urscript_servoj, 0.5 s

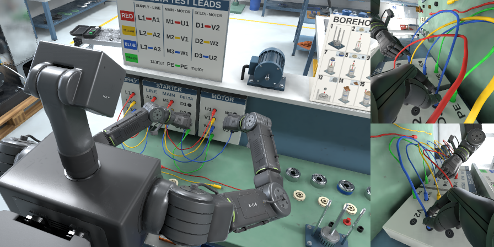R joints 49 35 -36 75 79 -54 -94, 674 -200 165, 72 1 -69, -1 100 0, 0, tips 15 30 105, 17 44 106, 5 36 56, -8 34 51, -18 33 46. L joints 47 10 -42 70 48 -47 -74, 673 -6 121, 72 0 -69, -1 100 0, 0, tips 14 -30 105, 14 -45 105, 5 -37 56, -8 -34 50, -18 -33 45. Torso joints 801. Base. Camera -260 -311 889, 75 25 -61, 33 -94 2
servoj([0.8513, 0.6085, -0.6340, 1.3120, 1.3744, -0.9459, -1.6367]) # right
rq_move(255) # right
set_thumb([0.015, 0.030, 0.105]) # right
set_index([0.017, 0.044, 0.106]) # right
set_middle([0.005, 0.036, 0.056]) # right
set_ring([-0.008, 0.034, 0.051]) # right
set_little([-0.018, 0.033, 0.046]) # right
servoj([0.8241, 0.1694, -0.7247, 1.2257, 0.8464, -0.8259, -1.2992]) # left
rq_move(255) # left
set_thumb([0.014, -0.030, 0.105]) # left
set_index([0.014, -0.045, 0.105]) # left
set_middle([0.005, -0.037, 0.056]) # left
set_ring([-0.008, -0.034, 0.050]) # left
set_little([-0.018, -0.033, 0.045]) # left
set_torso([0.801])
set_base([0.000, 0.000, 0.0000])

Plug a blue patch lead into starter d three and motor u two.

servoj([0.8780, 0.5765, -0.6356, 1.2372, 1.3858, -0.9445, -1.6853]) # right
set_thumb([0.014, 0.045, 0.100]) # right
set_index([0.016, 0.029, 0.100]) # right
set_middle([0.005, 0.037, 0.053]) # right
set_ring([-0.008, 0.034, 0.048]) # right
set_little([-0.018, 0.034, 0.044]) # right
servoj([0.8501, 0.1516, -0.7221, 1.1515, 0.8790, -0.8022, -1.3481]) # left
set_thumb([0.013, -0.044, 0.100]) # left
set_index([0.016, -0.033, 0.100]) # left
set_middle([0.005, -0.038, 0.053]) # left
set_ring([-0.009, -0.036, 0.047]) # left
set_little([-0.018, -0.035, 0.043]) # left
